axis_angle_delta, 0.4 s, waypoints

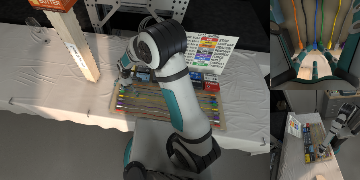R 443 340 69, 0 2 -100, -61 79 2, 130, tips 0 -118 127, 111 -36 130, 9 12 147, -50 70 146, -14 -4 147. Base. Camera 5 200 869, 46 8 -88, 17 -99 0

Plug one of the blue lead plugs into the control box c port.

position: 0.2 -1.7 -4.0; rotation: 0.98 0.06 0.17 2.7; gripper: 13.0; thumb: 0.0 0.0 0.0; index: 0.1 0.0 -0.1; middle: 0.0 0.0 0.0; ring: 0.0 0.0 0.0; little: 0.0 0.0 0.0
base: 0.0 0.0 0.0
